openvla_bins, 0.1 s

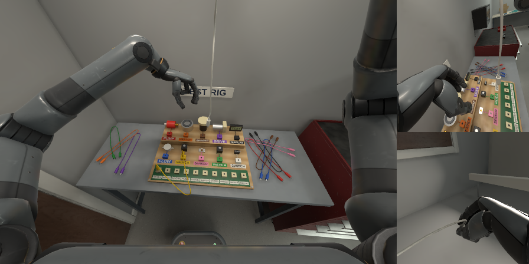R 28 -385 162, -53 -28 80, -61 -53 -59, 4, tips 17 38 124, 24 58 125, 6 58 125, -14 43 57. L -39 -113 508, 20 83 52, -81 44 -39, 36, tips 17 -20 124, 26 -73 125, 6 -73 125, -13 -40 66. Base. Head 0 49. Camera 639, 0 -66 -75

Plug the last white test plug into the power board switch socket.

128 128 128 128 128 128 0 128 128 128 128 128 128 128 128 128 128 128 128 137 138 123 128 128 128 97 128 128 128 128 128 128 128 128 128 128 128 128 128 128 128 128 128
